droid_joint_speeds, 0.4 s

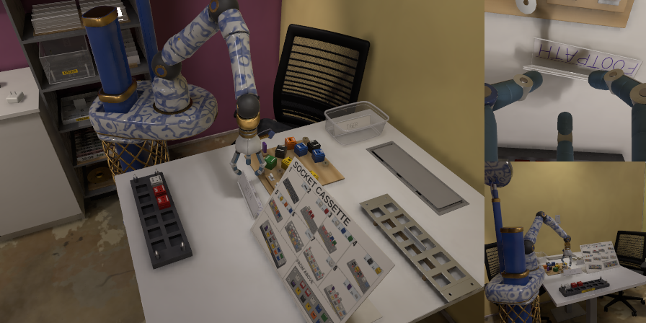R joints 6 42 -39 110 39 41 14, 413 -261 112, 0 -1 -100, 15 -99 1, 54, tips 0 -35 147, 31 18 147, -30 17 146. Torso joints 525. Base. Camera 578 -1227 962, -15 75 -64, 98 18 -2

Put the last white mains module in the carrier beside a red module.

[-0.25, 0.29, 0.10, -0.65, -0.12, 0.32, 0.39, 0.62, 0.000, 0.000, 0.000, 0.000, 0.000, 0.000, 0.000, 0.000, 0.000, 0.000, 0.000, 0.000, 0.000]
